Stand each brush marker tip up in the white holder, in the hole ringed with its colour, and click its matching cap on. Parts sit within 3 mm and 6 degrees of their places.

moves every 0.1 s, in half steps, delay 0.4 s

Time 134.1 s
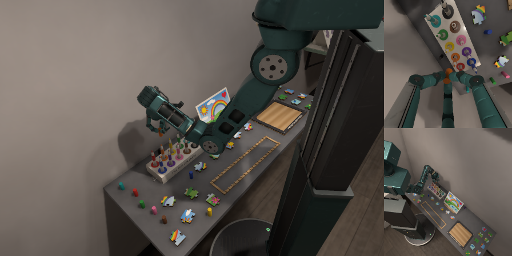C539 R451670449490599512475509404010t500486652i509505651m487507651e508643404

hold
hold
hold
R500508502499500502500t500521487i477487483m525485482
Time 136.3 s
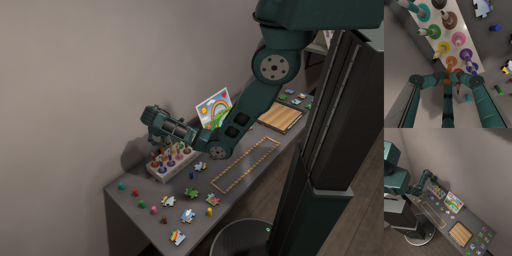C539 R450685448489599512476509403009t500486652i509505650m487507651e512645402

Rm519487487
Rm519487487
Rm519487487
Rm519487487
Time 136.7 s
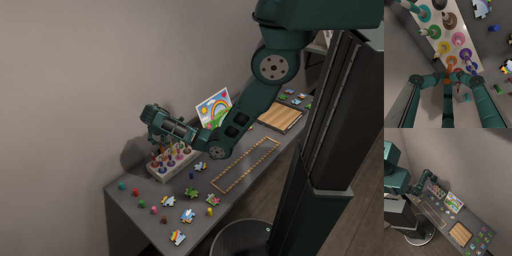C539 R450683448489599512476509403010t500486652i509505650m487507651e512645402

Rm519487487
Rm519487487
Rm519487487
R500502500m519487487
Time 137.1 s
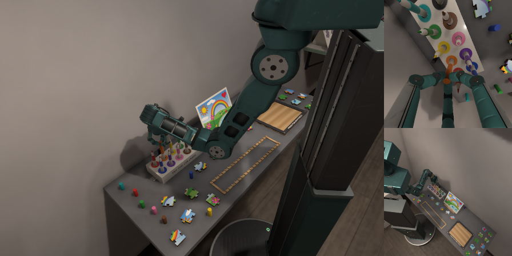C539 R450684448489599512476509403010t500486652i509505650m487507651e512645402

R500506500t500514493i487492492m515489490
Rt500505498i495497498m506496497
Rt500499500i501500500m499500500
Rt500499500
Rt500498499i501501499m499501499
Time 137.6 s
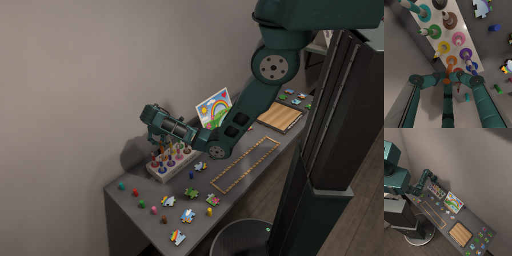C539 R450684448489599512476509403010t500486652i509505651m487507651e512645402

Rt500498499i502501499m499501499
Rt500497500i503502500m497502500
hold
Ri504502501m498501501
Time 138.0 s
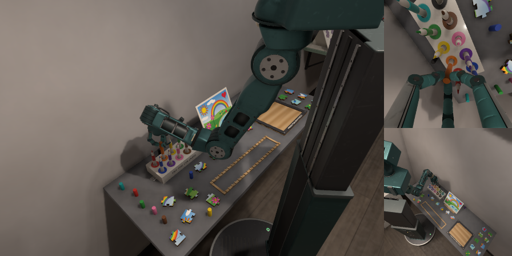C539 R450684448489599512476509403015t500483652i511506651m485509652e512645402

R500494500t500499500i504502501
R500486500t500499500
R500476500t500499500i503502501
R500470500
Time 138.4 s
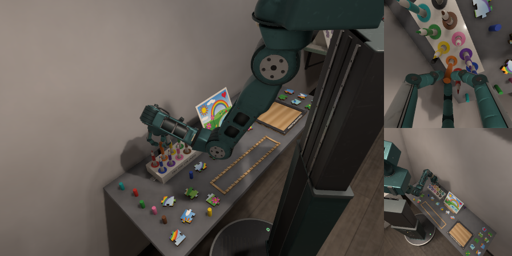C539 R450684448489599512476509403020t500481652i514508651m483510652e512645402

R500478500m499500500
Rt500499500
hold
hold
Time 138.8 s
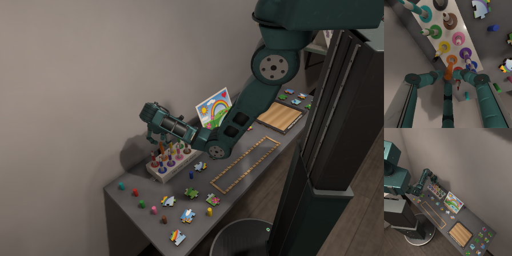C539 R450680448489599512476509403024t500480652i518510652m482510652e511644402

R499486502t500501500i499500500m501500500
R498472507t500506498i493496497m507496497
R487464524500498498500t500502500i499499500m501499500
R480474542497496495500t500505498i494496497m506496497
R473516556494492491500t500510496i488493494m512493494
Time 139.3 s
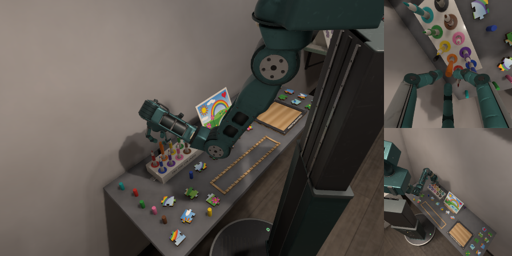C539 R450678448489599512476509403025t500479652i518510652m482511652e510644403

R471566559491490490500t500501500i499499500m501499500
R477598547492490492500t500503499i496498498m504498498
R485604533494492493500t500492504i509505505m491505505
R492598516497494497500
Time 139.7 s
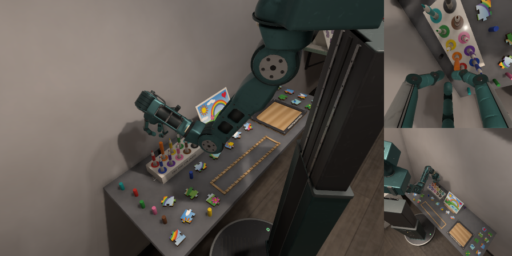C539 R446675456493599510479508403011t500485650i511507649m488507649e504640408

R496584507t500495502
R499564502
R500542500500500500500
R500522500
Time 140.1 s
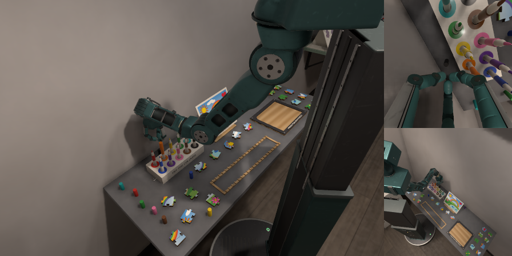C539 R443695463498600504485504401016t500483652i514508651m486508651e500636413

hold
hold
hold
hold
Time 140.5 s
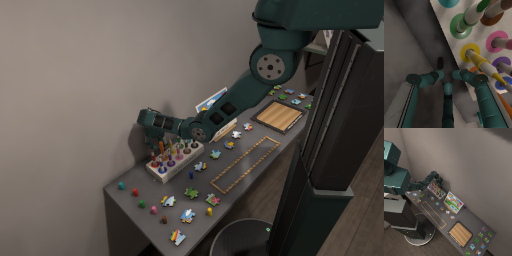C539 R443705464499600503485503401021t500481652i516509653m483510653e498635414

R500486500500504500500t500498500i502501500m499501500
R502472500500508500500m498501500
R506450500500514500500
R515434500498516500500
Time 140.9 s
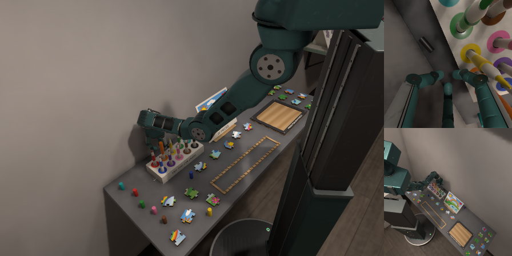C539 R443705464498600504485503401021t500481652i516509653m483510653e498635414

R521414503498520499500
R530404505498522499500
R541400508498524499500
R556410511496528499500
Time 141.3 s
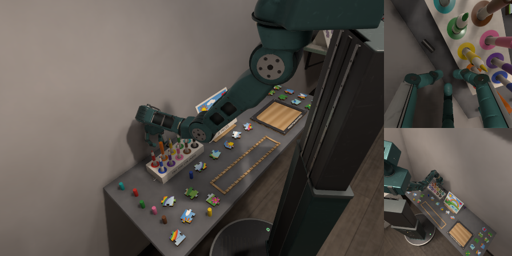C539 R444695464498600504477503403025t500479652i518510653m482510653e499636414

R573436513495534497500
R584470514495538497500
R569514512498526499500
R546546509
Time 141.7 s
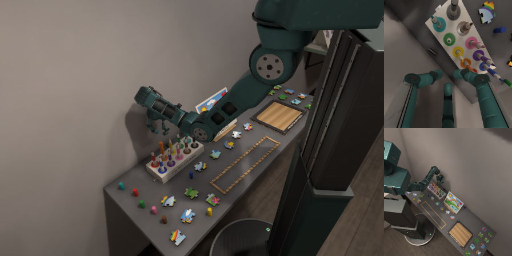C539 R452675465498600502460502408025t500479652i518511653m482511653e501636415

R521552503500502498500
R508540500
R500520500
hold
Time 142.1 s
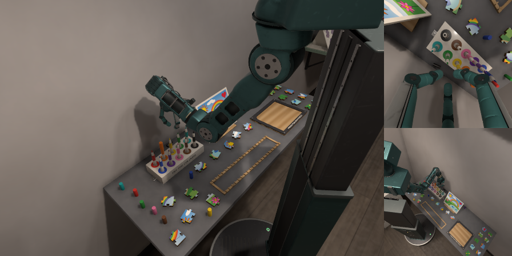C539 R466676467499600501445500417025t500479652i518510653m482511653e508639416

hold
R502500500
hold
hold
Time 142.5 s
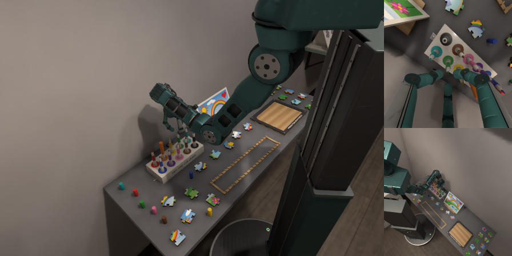C539 R467681468500600501444500417025t500479652i518510653m482511653e509640415

hold
R500512500
R500524500498500499500
R500534500
R500538500
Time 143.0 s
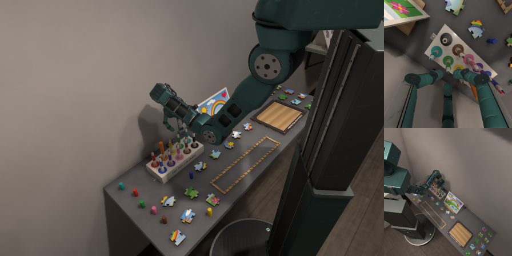C539 R467681468500600501444500417025t500479652i518510653m482511653e509640415

R500538500
R500530500
R500516500
hold
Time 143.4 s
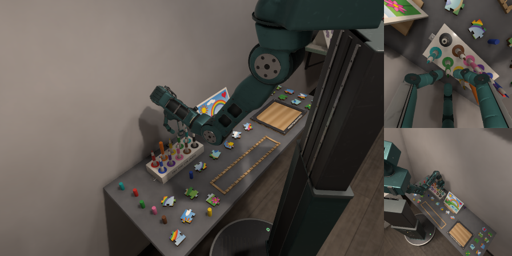C539 R467686468501600499444500417025t500479652i518510653m482511653e510641415

hold
Rt500502500i497498500m503498500
Rt500505500i495497500m505497500
hold
